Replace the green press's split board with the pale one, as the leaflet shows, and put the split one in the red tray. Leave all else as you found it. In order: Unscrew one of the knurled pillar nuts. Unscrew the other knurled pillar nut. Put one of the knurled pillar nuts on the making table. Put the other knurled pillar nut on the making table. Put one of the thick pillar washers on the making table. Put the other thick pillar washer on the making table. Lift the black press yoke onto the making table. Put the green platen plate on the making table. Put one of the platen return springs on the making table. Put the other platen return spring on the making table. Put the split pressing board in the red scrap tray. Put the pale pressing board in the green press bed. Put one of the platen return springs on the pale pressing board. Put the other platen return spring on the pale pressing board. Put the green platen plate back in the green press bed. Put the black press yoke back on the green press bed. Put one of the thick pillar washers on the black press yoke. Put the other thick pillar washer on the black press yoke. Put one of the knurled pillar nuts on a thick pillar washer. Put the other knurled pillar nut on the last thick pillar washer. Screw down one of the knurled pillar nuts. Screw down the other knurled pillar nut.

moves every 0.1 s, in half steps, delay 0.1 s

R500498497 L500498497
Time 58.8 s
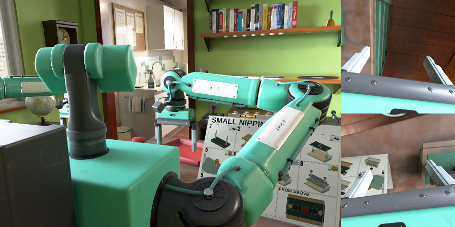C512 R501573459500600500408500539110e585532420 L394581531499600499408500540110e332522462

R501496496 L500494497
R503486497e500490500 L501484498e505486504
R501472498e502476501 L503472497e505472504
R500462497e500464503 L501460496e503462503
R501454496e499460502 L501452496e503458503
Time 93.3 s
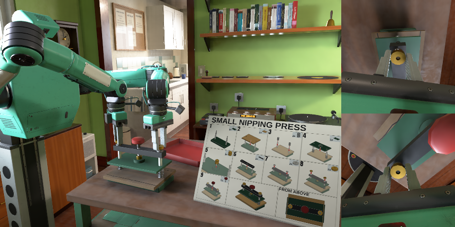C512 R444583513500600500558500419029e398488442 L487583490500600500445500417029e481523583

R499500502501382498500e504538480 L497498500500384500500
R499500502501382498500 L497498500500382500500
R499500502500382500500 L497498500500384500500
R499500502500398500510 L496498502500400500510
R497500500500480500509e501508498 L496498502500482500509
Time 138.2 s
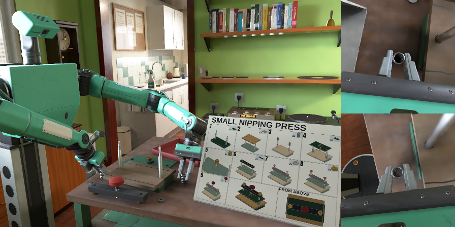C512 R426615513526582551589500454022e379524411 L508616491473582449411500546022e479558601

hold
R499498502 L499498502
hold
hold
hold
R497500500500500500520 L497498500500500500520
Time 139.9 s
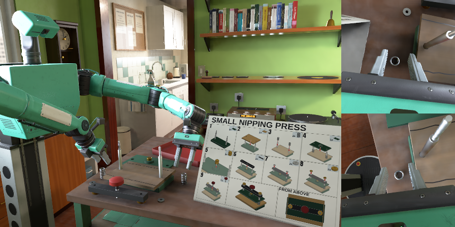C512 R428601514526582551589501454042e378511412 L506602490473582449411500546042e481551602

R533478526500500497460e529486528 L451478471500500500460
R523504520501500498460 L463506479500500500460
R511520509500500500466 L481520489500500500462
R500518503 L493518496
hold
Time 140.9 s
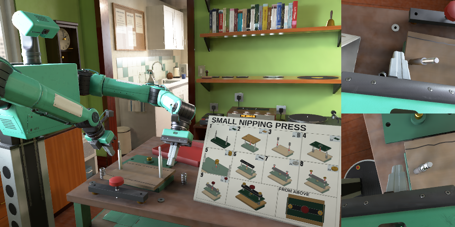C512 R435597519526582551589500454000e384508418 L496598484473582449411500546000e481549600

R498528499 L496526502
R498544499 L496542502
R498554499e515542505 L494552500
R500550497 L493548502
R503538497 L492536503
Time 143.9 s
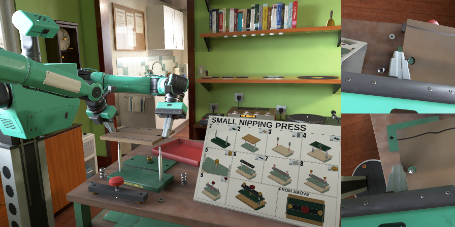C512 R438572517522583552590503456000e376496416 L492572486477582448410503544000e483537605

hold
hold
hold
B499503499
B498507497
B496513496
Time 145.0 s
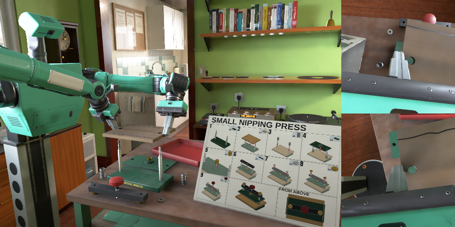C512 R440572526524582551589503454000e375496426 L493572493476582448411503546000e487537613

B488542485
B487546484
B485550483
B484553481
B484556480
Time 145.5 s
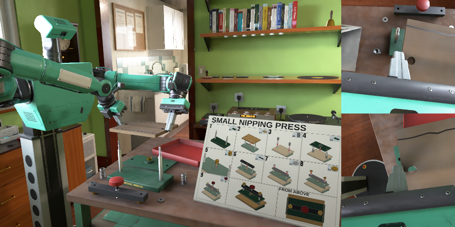C512 R444572547527582550585503448000e373496454 L495572511472582450415503552000e498537632

B483560479
B482563478
B481566478
B481568477
B481568477
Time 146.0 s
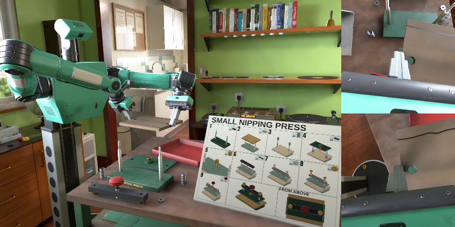C512 R451572569531582548581503442000e373496480 L499572530469582452419503558000e510537649

B481568477
B480570476
B480570475
B480569476
B480569476
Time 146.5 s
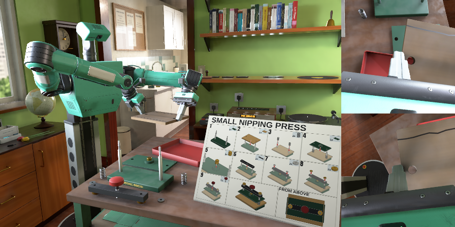C512 R462572598535582544575503434000e376496515 L507572554464582455425503566000e528537671

B480568477
B481567477
B482565478
B482563478
B483560479
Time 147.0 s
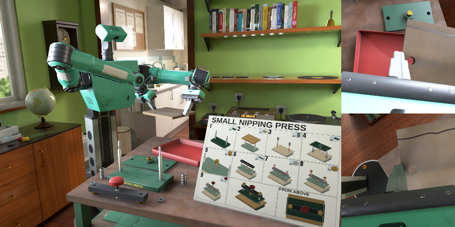C512 R476572624539582541569503428000e382496550 L516572577460582458431503572000e547537691

B483558480
B484554481
B486550483
B487547484
B487543485
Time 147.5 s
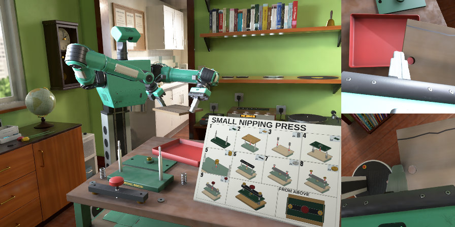C512 R489572647542582538563503423000e391496582 L526572596457582461437503577000e568537709

B488539486
B490534488
B492528491
B493524492
B494519493
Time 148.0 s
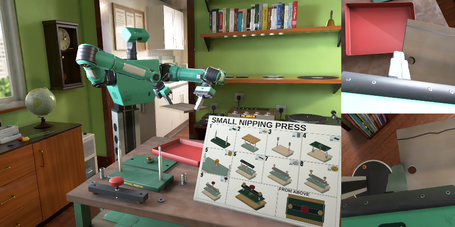C512 R498572659544582536560503420000e396496596 L532572606455582463440503580000e577537716

R510492477 B496514495
B497508497
B499504499
B503504498
B508510495
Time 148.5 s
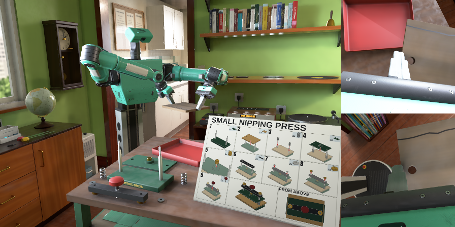C512 R501572663544582535558503419000e398496602 L534572610455582464442503581000e581537719

B514518492
B520526489
B525533487
B529538484
B534543481
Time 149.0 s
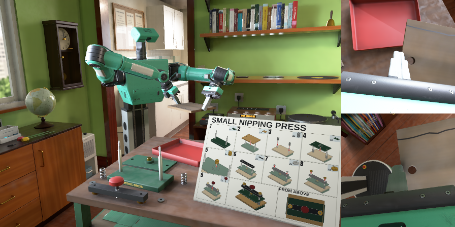C512 R512572659546582534556503417000e407496602 L543572604454582466444503583000e594537712

B537547480
B539550478
B541552477
B541553478
B541552478
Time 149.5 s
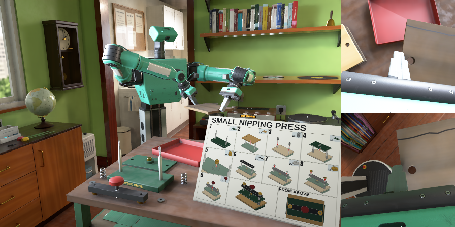C512 R538572648548582530549503413000e429496600 L565572592451582470451503587000e624537695

B540551478
B538549479
B535546480
B532541482
B528535485
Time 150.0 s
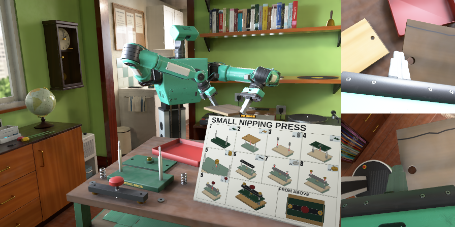C512 R565572636550582526541503409000e452496597 L587572577449582474459503591000e655537676

B523529488
B517523490
B512516493
B505508497
hold
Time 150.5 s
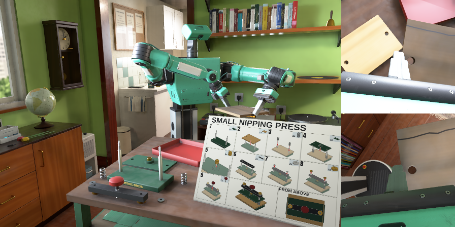C512 R579572628551582524537504407000e464496594 L598572569447582476463503593000e670537664

hold
hold
hold
hold
hold
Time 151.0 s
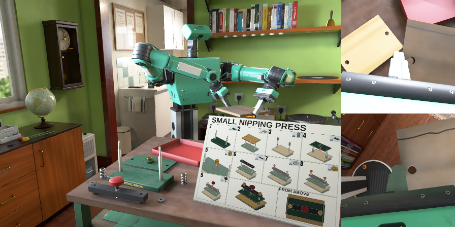C512 R579572628552582524537503407000e465496594 L598572569448582476463503593000e671537664

hold
R502492476
R492492472494504495500 L476500519507504501500
R475492468494500495500 L464500514507500501500
R446494459493496496500 L442500506507496504500
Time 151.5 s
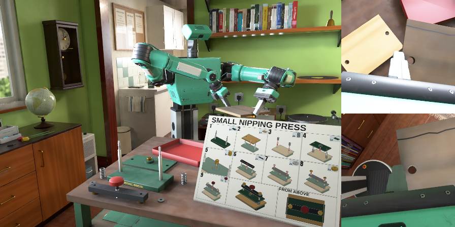C512 R578572628552582524538503408000e463497594 L598572569448582476462503593000e670537663

R421494450493494496500 L423500500507492504500
R405492445494492495500 L410500497506490502500
R395492441494488495500e383536534 L405498497506490502500
R394494443493488496500e387534542 L402498497507488504500
R395494444493488496500e393536548 L402500497506488505500
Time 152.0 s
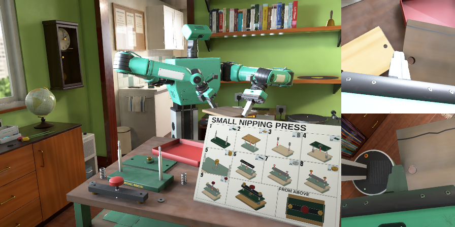C512 R555572619549582531549503413000e437506599 L582572563451582470451504587000e663536655

R398494444494488498500 L403500499505488504500
R398496444495488496500 L402502497505488504500
R398504444494488495500 L402510497506488505500
R400512445494488495500e438526550 L402516497506488505500
R401520446494488498500 L403522499505488504500
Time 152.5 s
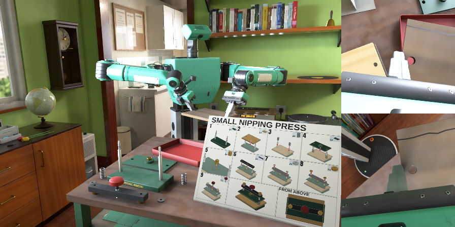C512 R524572608543582538563503422000e411517613 L560574557457582462437503578000e649533644

R404526449494488498500 L405528500503488505500
R411530453494488498500 L409532501503490505500
R425528459494490498500 L418530503503492505500
R451522468495494496500 L437524509503494505500
R474514478495498496500 L455516512
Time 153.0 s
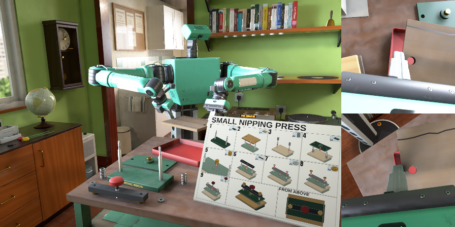C512 R497581597538582544573503432000e399523624 L540582552463582456427503568000e632534636

R495502488 L471506515503502505500
R505496491 L479500519
L480496517
hold
R511496494 L481498516
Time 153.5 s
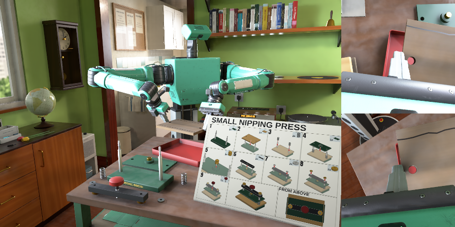C512 R492583595537581545575503434000e398524626 L536585551464582455425503566000e629536634

R512504492e507494492 L483506517
R513514491 L486516517
R518530489 L487534515
R520548486494502498500 L487550515
R522556484 L488560516505504504500e493532502
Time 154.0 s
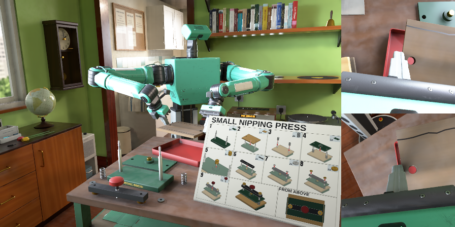C512 R493588595537581545575503434000e399524625 L537589551464582455425503566000e629538635

R523558483 L488562516
R520554486 L484558518
R518548489e521510479 L480552520505504504500
R515542489 L477546520
R513540488 L477544520
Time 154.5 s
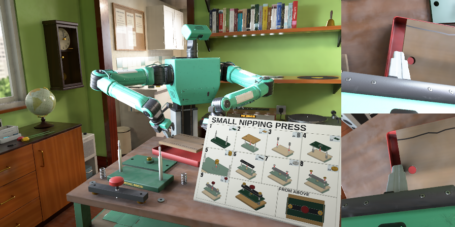C512 R495605593536581546575504434000e403528620 L539606550464582455424503565000e629546636

R513536488 L477540520
R513530488 L477536520
R513520488 L477526520
R513510491 L477516520
R513500491
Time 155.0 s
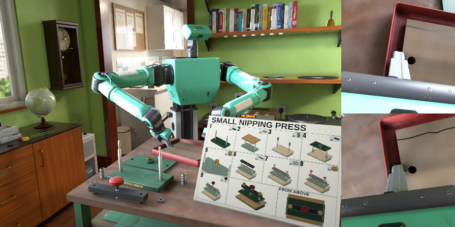C512 R495616593536581546575503434000e405532617 L539617551465582455424503565000e627552636

L477500520
R515496489495502496500
hold
hold
R511496491 L480500517
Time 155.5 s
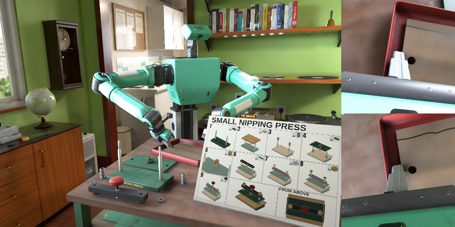C512 R495616593536582546576503435000e406532617 L539618551465582455424503565000e627553636

R508496494 L484500515
R503496497 L491500511
R499494502 L498498506
R496488505 L503492503
R498478506 L506482500
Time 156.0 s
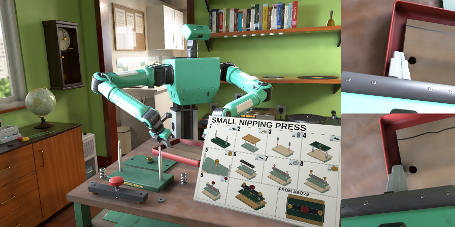C512 R494616593537582544575501434000e405532618 L539618551463582457425501566000e627553637

R498458506 L506458500
R503442503e493482505 L507442501
R518438494500498500500e508478494 L523436498499498502500
R537444485500496500500e525482474 L543442493500496500500
R560458473500494500500e550490451 L574458482500492500500
